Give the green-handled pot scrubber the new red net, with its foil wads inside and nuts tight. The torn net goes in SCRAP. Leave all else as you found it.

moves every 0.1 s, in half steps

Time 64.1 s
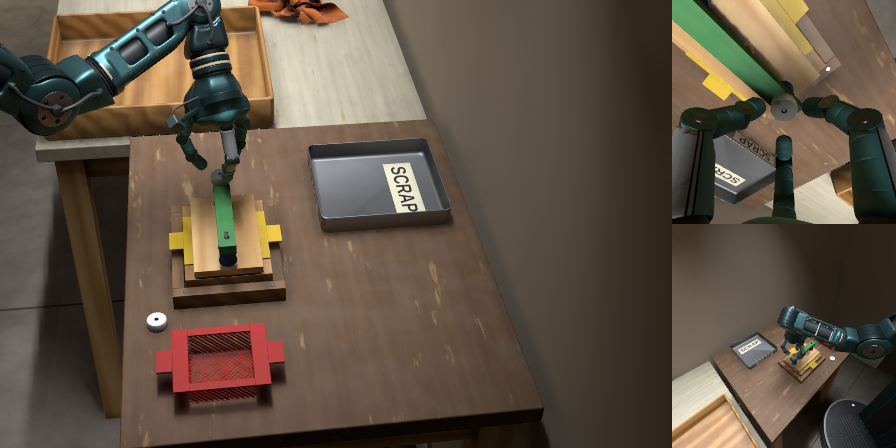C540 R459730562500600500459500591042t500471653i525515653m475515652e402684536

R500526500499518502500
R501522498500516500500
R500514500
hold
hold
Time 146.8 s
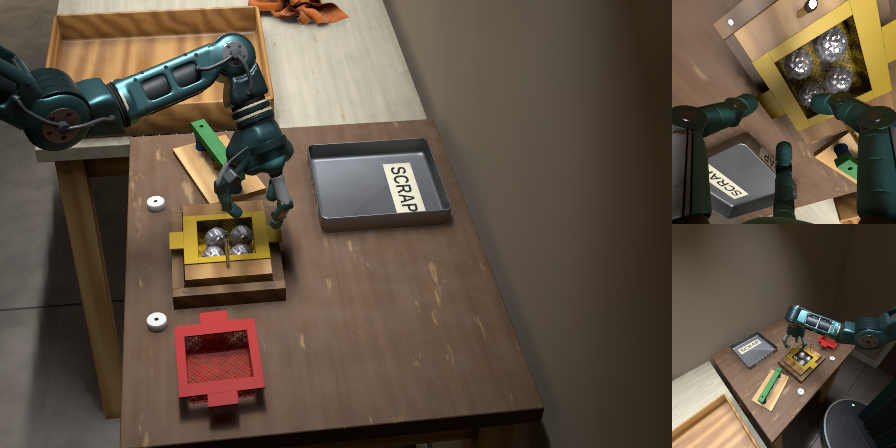C540 R476740547500600500438500579059t500462652i533519652m467519652e408684527

R500536500m502499500
R500544500t500507499i491495498m509495498
R502538501t500500501i499500500m500500501
R500528500t500506499i492496498m507496499
R500520500t500498500i503502501m498501501
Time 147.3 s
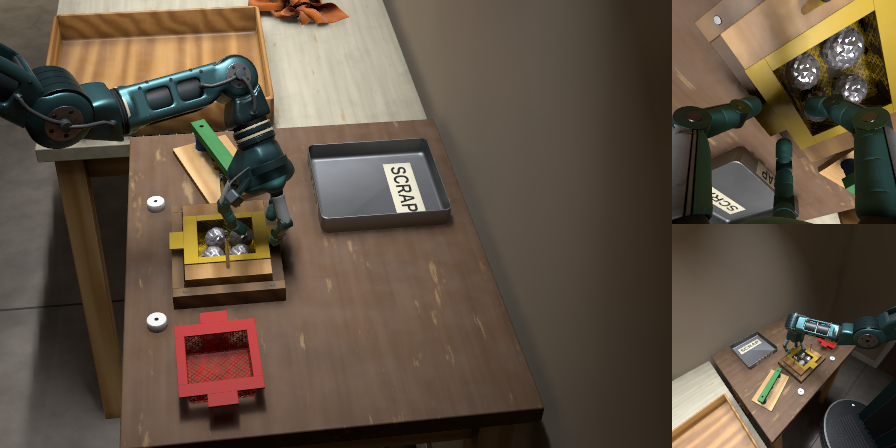C540 R476749547500600500438500579046t500468652i526515651m473516652e409683528

R500516500
R500514500t500497501
R500508500
hold
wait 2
R500500500t500505500i496498500m504498500
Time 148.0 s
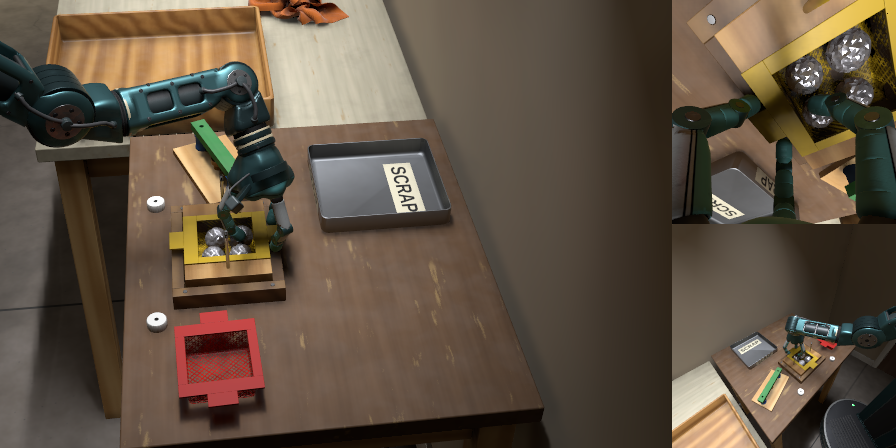C540 R476752547500600500438500579053t500465653i530517652m470517652e409683528

hold
Rt500506500i496498500
Rt500501500i496498500m499500500
Ri496498500
Ri496498500
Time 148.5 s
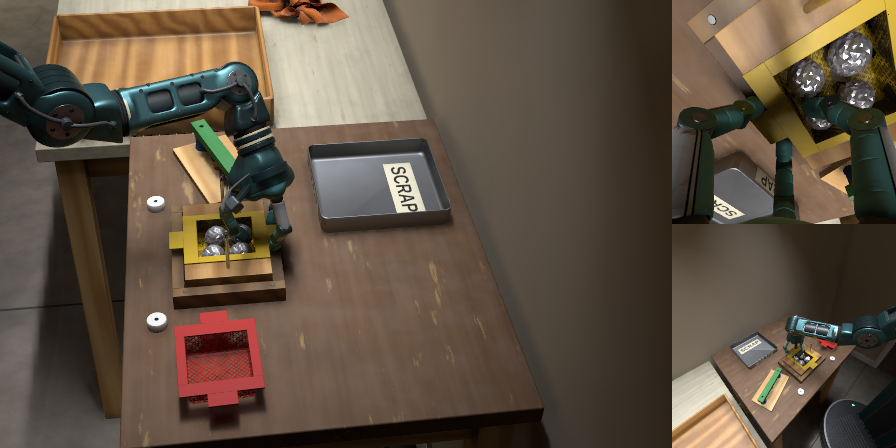C540 R476752547500600500438500579045t500469653i525514652m472516652e409683528

Ri496498500
Ri496498500
Ri496498500
Ri496498500
Ri496498500
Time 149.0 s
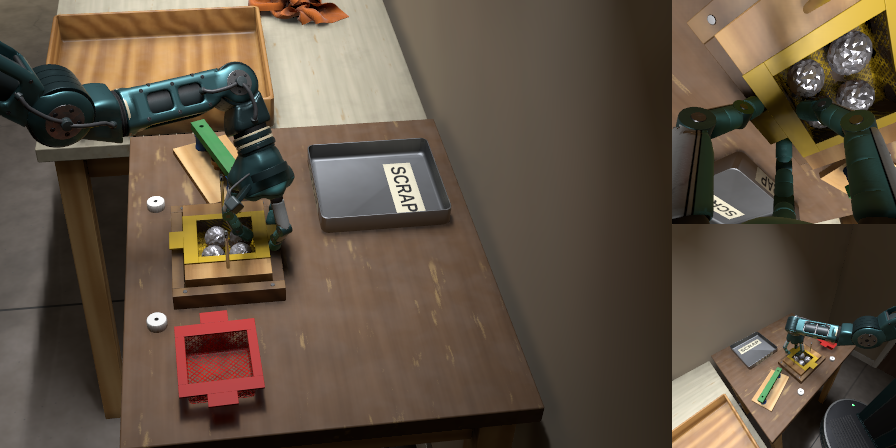C540 R476752547500600500438500579041t500469653i519511652m471516652e409683528

Ri496498500
Rt500506498i496498498m505497499
Rt500512496i489494494m513493496
Rt500518493i482490489m520489491
Rt500513495i487493493m514492494
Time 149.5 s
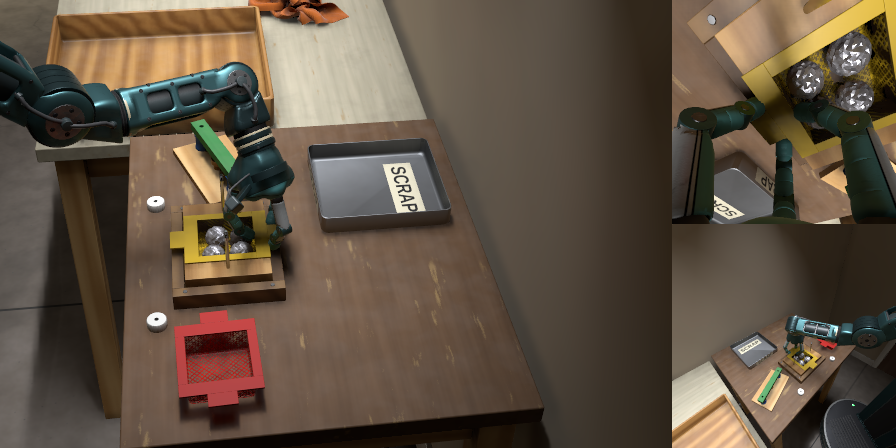C540 R476752547500600500438500579036t500471652i517510652m474515652e409683528

Ri487492493
Rt500514495i485491492m515491494
Rt500516494i484490491m518490493
Rt500517494i483489490m519489492
hold
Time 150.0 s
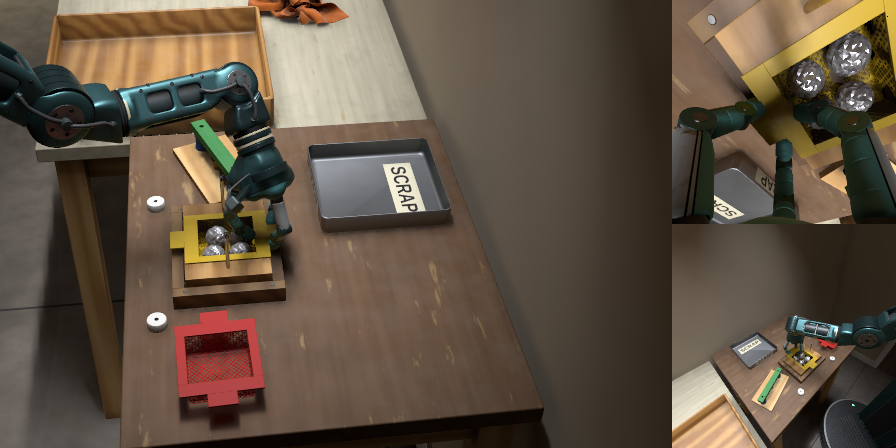C540 R476752547500600500438500579035t500471652i516509651m474515652e409683528

R500496500
R500488500
R500480500
R498474499
R498472499
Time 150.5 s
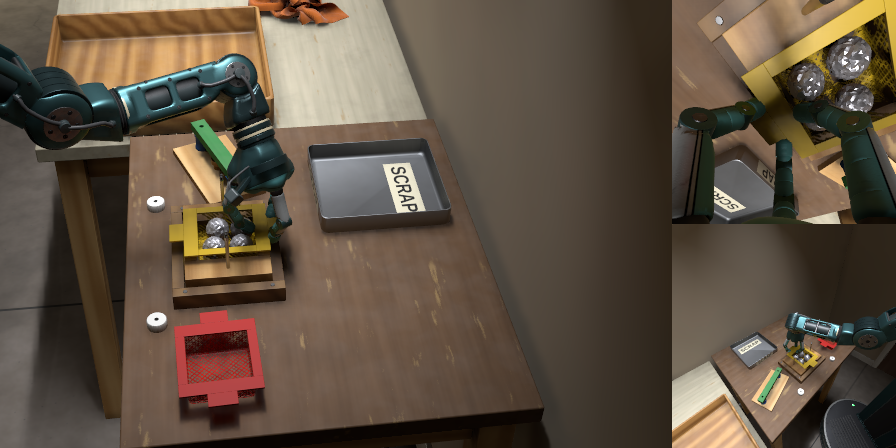C540 R476748547500600500438500579035t500471652i516509651m474515652e409683527

R500470500
R500468500t500514495i486491493m515490494
R500466500t500516494i484490491m517489492
R500466500500500496500t500517493i483489490m518488491
R497462501501500492500i483489490m518488492
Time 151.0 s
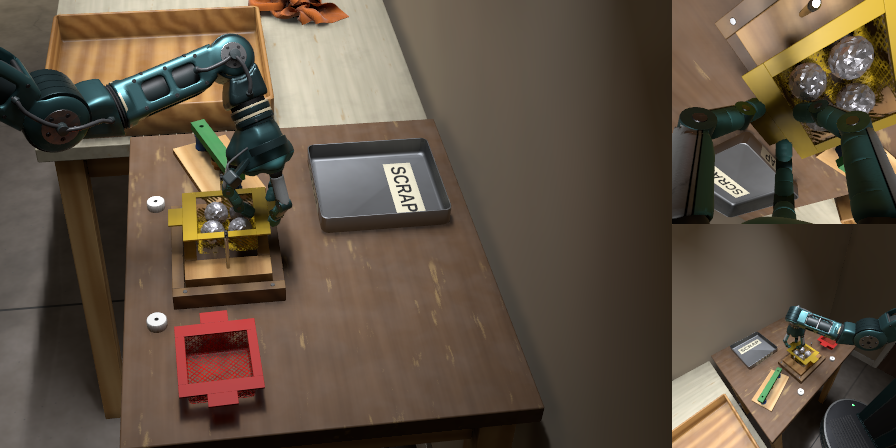C540 R476740547501600500438501579035t500471652i516509651m474515652e408684527

R496456500502500486500i483489490m518488492
R494444500503500477500i483489490m518488492
R492432499503500471500t500516494i484489490m518488492
R490424498505500467500i484489490m518488492
R488426497504500469500i484489490m518488492
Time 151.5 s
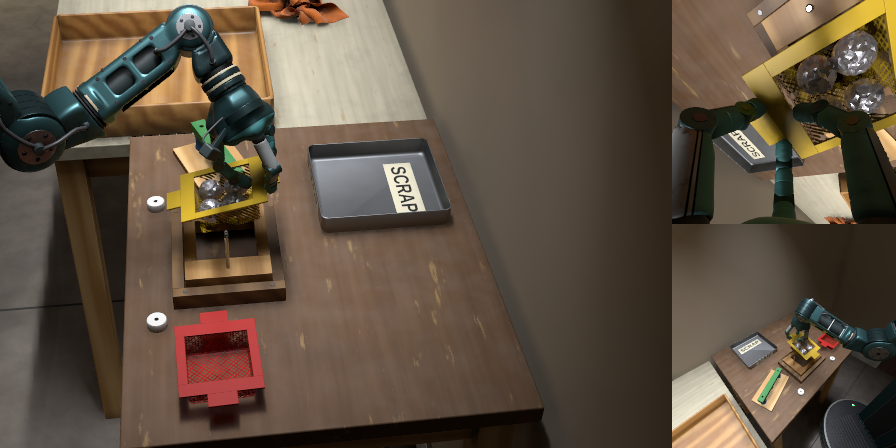C540 R475723546525597504440513579035t500471652i516509651m474515652e399691524

R487434499505500472500i484489491m518488492
R489448500503500477500i484489491m518488492
R494460500502500484500i484489491m518488492
R496476498502500490500i484489490m518488492
R498490499i484489490m518488492
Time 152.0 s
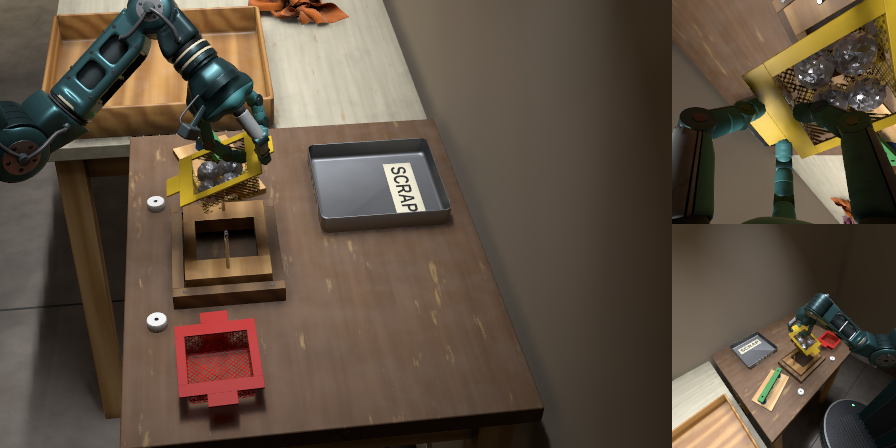C540 R473712546540591506442520579035t500471652i516509651m474515652e393694523

R500498500i484489490m518488492
Ri484488491m518488492
Ri484488491m518488492
R502500494i484488491m518488492
R509500484i484488490m518488492
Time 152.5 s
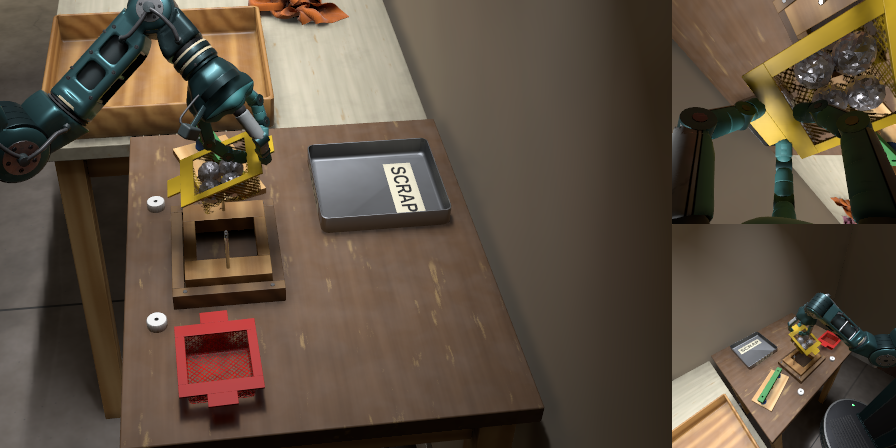C540 R474712546540591506442520579035t500471652i516509652m474515652e393694523

R516498467499500497500i484488490m518488492
R522498453i484488490m518488492
R528498438500500496500t500514495i487490492m515489494
R533496429t500511496i490491494m512491495
R536496424500500496500t500512496i490491494m512491495
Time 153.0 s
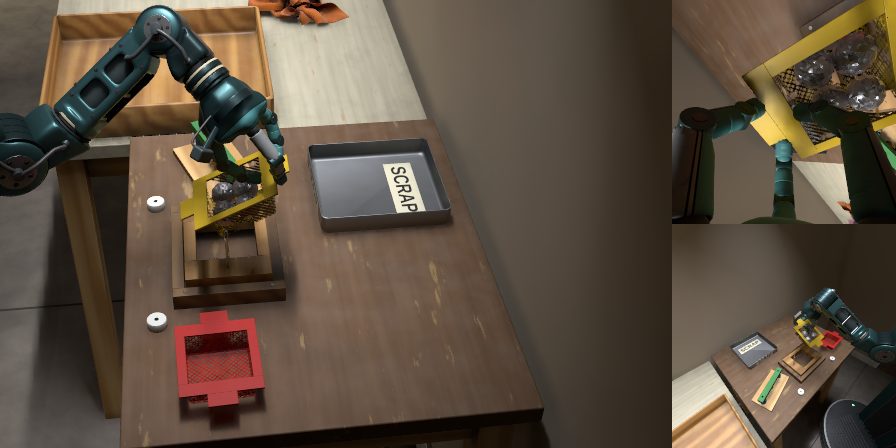C540 R481711531542590506443522579036t500471652i517510652m474515652e394695517

R539496421500500496500i490491494m512491495
R539498421500500494500i490491494m512491495
R539498421500500494500i490491494m512490495
R538504423501500492500i490491494m512490495
R541510426500500489500i490491494m512490495
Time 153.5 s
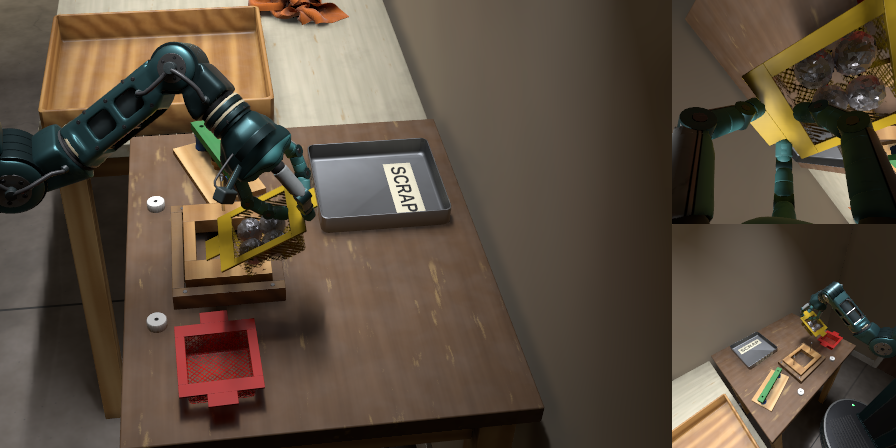C540 R491711511547588507444524579036t500471652i517510652m474515652e397696508

R544520429500500485500t500513495i489490493m513490494
R544528434502498479500t500514494i487489492m515489493
R545532438503498477500t500516494i485488491m517487492
R544536440504496476500t500517493i484487490m518487491
R542534446503496477500i484487490m518487492
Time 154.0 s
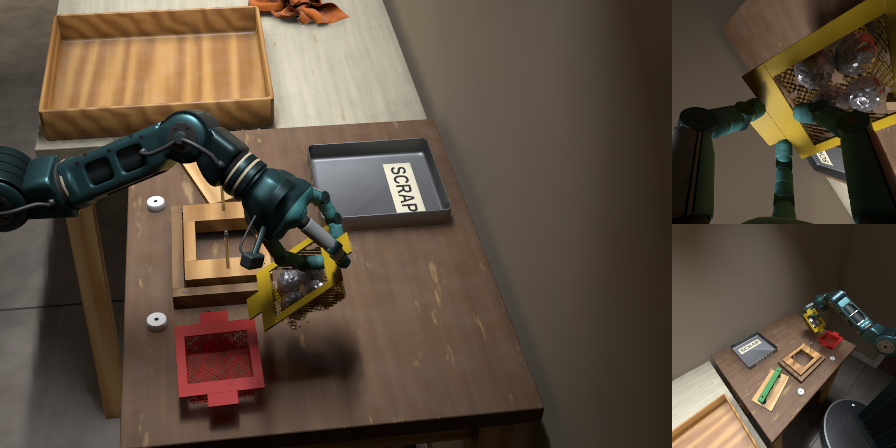C540 R502718496560579509447531579035t500471652i516509652m474515652e395697501

R534532454504498480500t500516494i485487490m518487492
R516522467504500476500i485487490m518487492
R484514481506500464500i485487490m517487492
R457510489507500457500t500515495i487488492m515488493
R445510492507500457500t500513495i489489493m513489494
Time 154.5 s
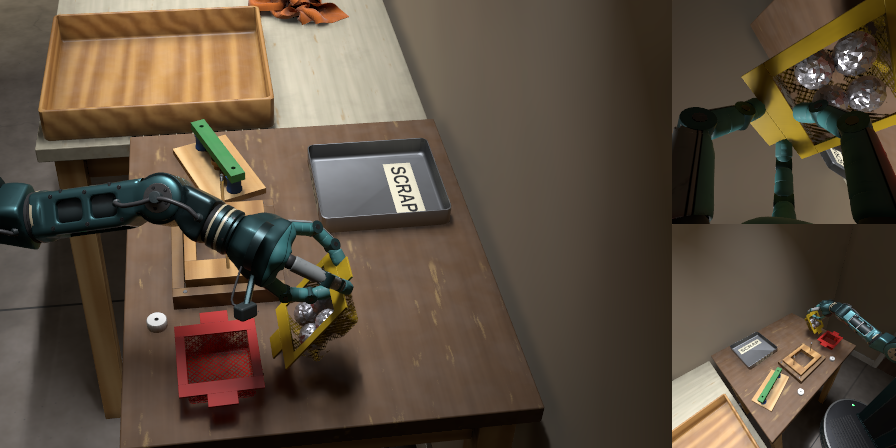C540 R502723488581557513457542580035t500471652i516509651m474515652e384701497

R448510494506500464500t500512496i491491494m511490495
R458512496506500470500i491491494m511490495
R468510493505500476500i491490494m511490495
R474510494504500480500i491490494m511490495
R474508494503500482500i491490495m511490495
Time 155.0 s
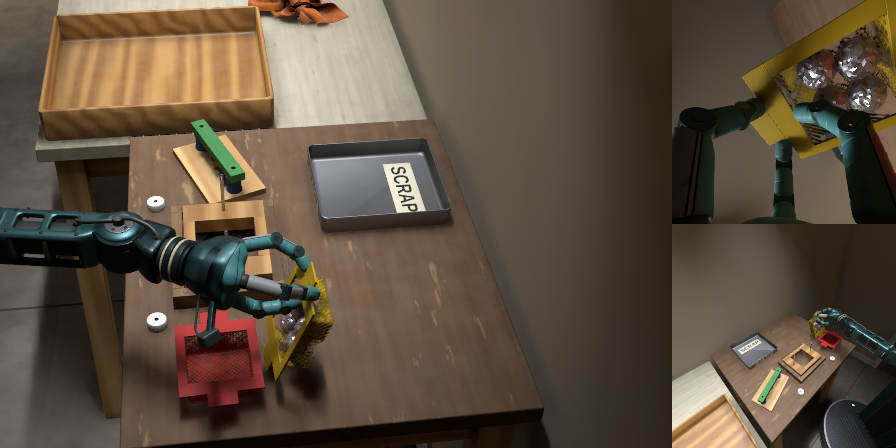C540 R493726486592537515467548582036t500471652i517510651m474515652e369705498

R474506496503500482500i491490495m511490495
R474504496503500482500i491490495m511490495
R472506495504500480500i491490494m511490495
R468508493505502476500i491490494m511490495
R460508492507502468500i491490494m511490495
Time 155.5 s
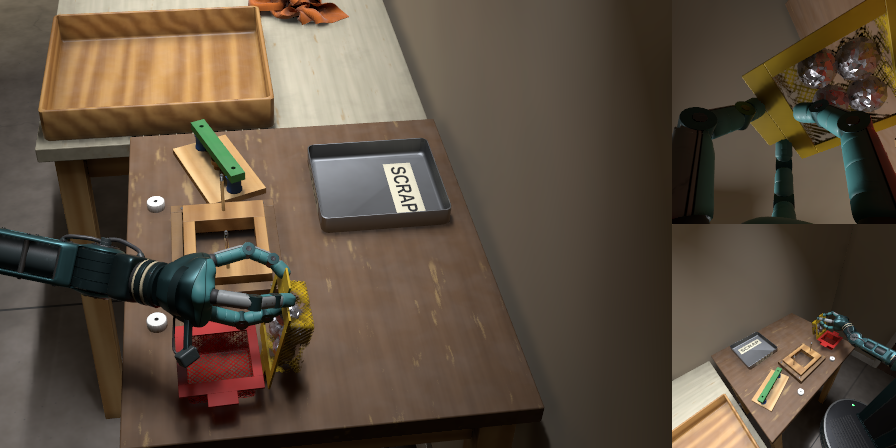C540 R485727485597519515477550583036t500471652i517510651m474515652e363705498

R460504497507500468500i491490494m511490495
R464502498505498472500i491490494m511490495
R475500498504498480500i491490495m511490495
R482500497502498484500i491490495m511490495
R488500497501500487500i491490495m511490495
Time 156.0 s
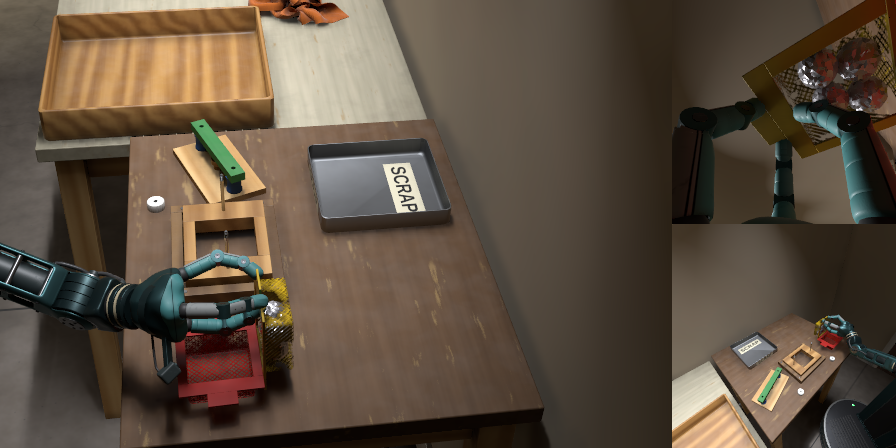C540 R478727484599499517486551585036t500471652i517510652m474515652e361705498

R490500498502500490500i491490494m511490495
R492502499502500490500i491490494m511490495
R492502499502500490500i491490494m511490495
R492502499502500490500i491490494m511490495
R492502499502500490500i491490495m511490495
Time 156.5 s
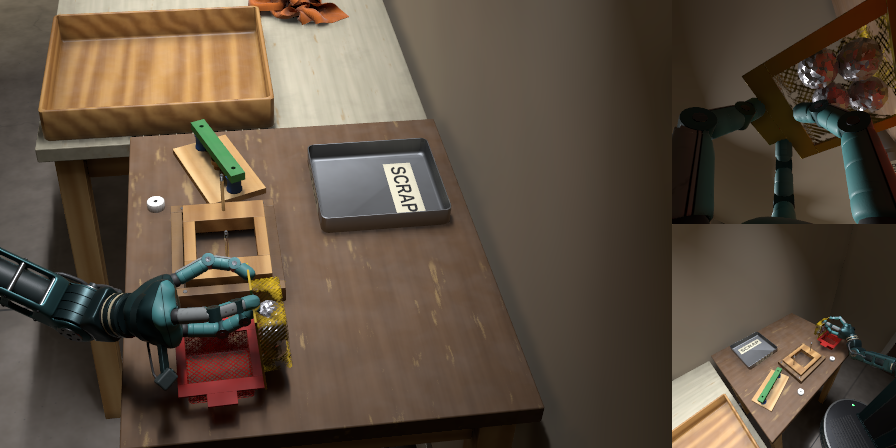C540 R475727484598490517491551586036t500471652i517510651m474515652e363705498

R492502499502500490500i491490495m511490495
R492502499502500490500i491490495m511490495
R492504499502500490500i491490494m511490495
R492504499502500490500i491490494m511490495
R491504496502500490500t500513495i491490494m511490495
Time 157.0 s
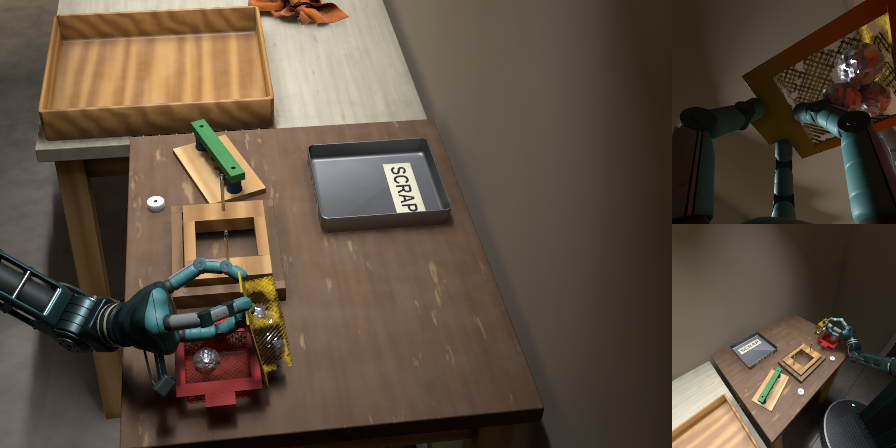C540 R473728483597480516495550587036t500471652i517510651m474515652e367705497

R491502496503500488500i492490495m511490495
R490504498503500488500i492490495m511490495
R492504499501500487500i492490495m511489495
R492506499501500487500i492490495m511489495
R490504498503500486500i492490495m511489495
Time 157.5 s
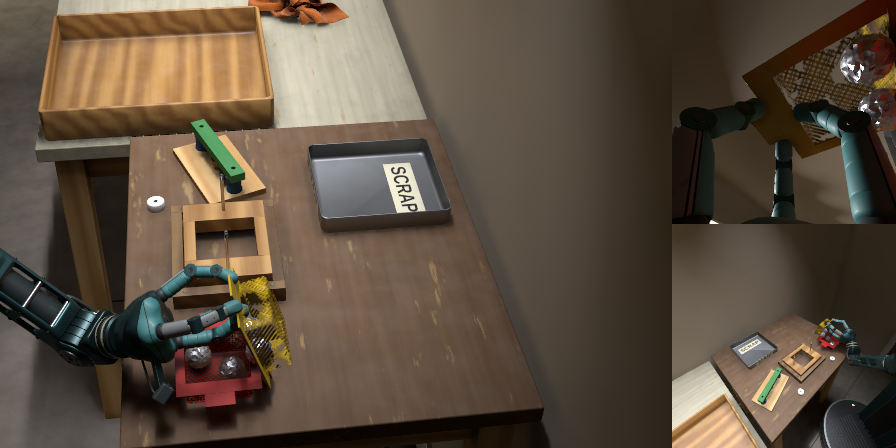C540 R471729483594470516501548587036t500471652i517510651m473515652e374704496

R490504498503500488500i492490495m511489495
Ri492490495m511489495
Ri492490495m511489495
R499498502i492490495m511489495
Ri492490495m511489495
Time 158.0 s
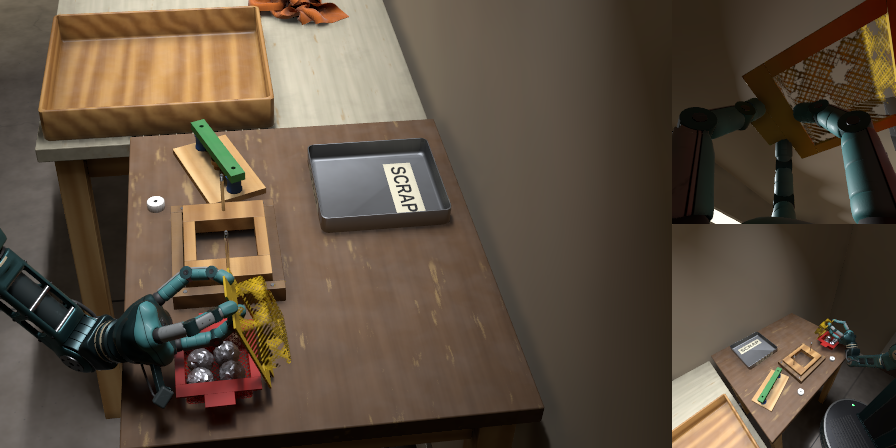C540 R470729483593466516503548588036t500471652i517510651m473515652e380703495

Ri492490495m511489495
Ri492490495m511489495
Ri492490495m511489495
Ri492490495m511489495
Ri492490495m511489495
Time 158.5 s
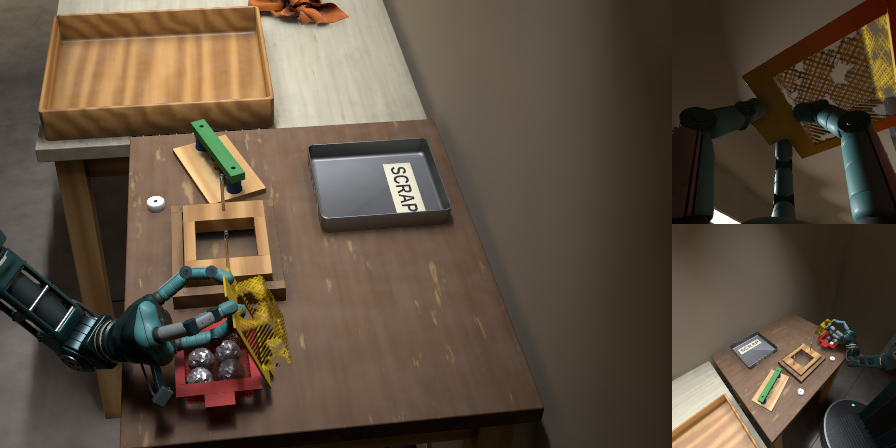C540 R470729483593466516503548588036t500471652i517510651m474515652e380703495

Ri492490495m511489495
Ri492490495m511489495
Ri492490495m511489495
R511494500500500506500i492490495m511489495
R521482502498500516500i492490495m511489495
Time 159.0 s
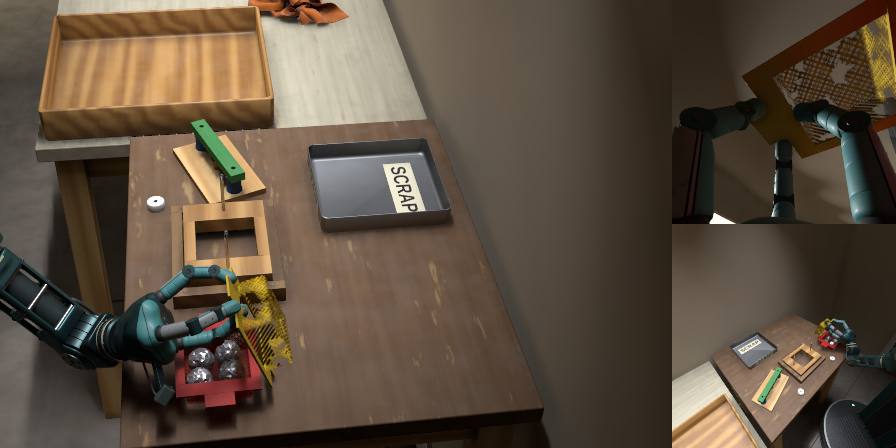C540 R471728483594469516501548588036t500471652i517510651m474515652e378703495

R528470505495500522500i492490495m510489495
R536460508494500530500t500515495i490489494m513488494
R545454507494500536500t500516494i488487493m515486493
R546454508493500538500t500517493i486486491m517485491
R540462508494500534500i486486491m517485491
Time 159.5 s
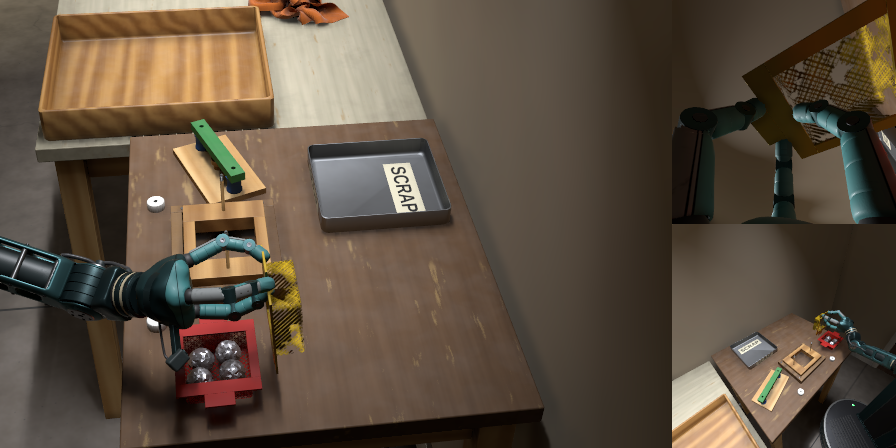C540 R482718484599497517487551585035t500471652i516509651m474515652e362705498

R534470507496500531500i487486491m517485491
R530474506495500528500t500512496i492490495m511489495
R532472507494500526500t500511496i493490495m510489495
R530474506495500524500t500512496i493490495m510489495
R528478505495500524500t500513495i493490495m510489495
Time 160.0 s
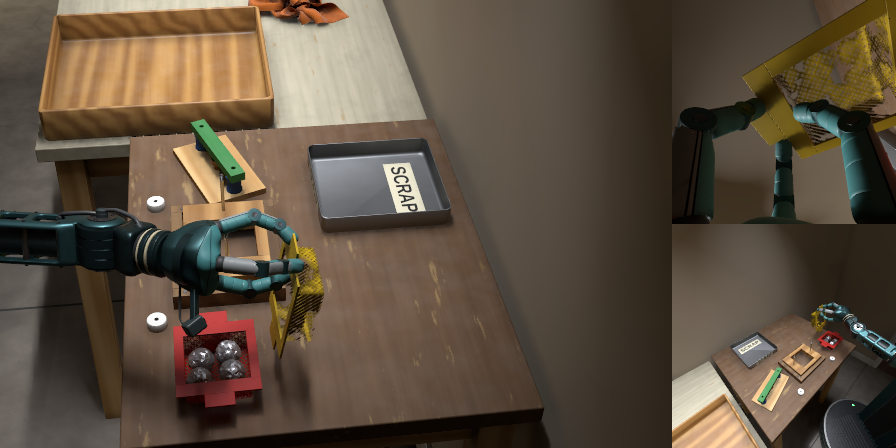C540 R490712486596521516475550583036t500471652i517510651m473515652e363705498

R526482504495500522500i492490495m510489495
R526484504495500522500i492490495m510489495
R524486504497502523500i492490495m510489495
R526484506496500524500i492490495m510489495
R536480508493500534500i492490495m510489495
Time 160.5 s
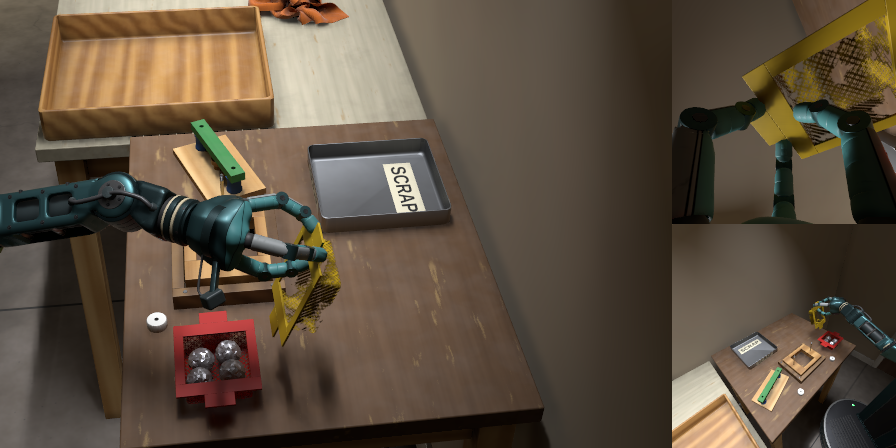C540 R496708487590540515466547582036t500471652i517510651m473515652e372704498

R547476511491498544500i493490495m510489495
R552476526490494550500t500514495i491489495m512488495
R547482549490486552500t500515494i489488493m514487493
R531490571489480547500t500517493i487486492m516485492
R508500585490474535500i487486491m517485492
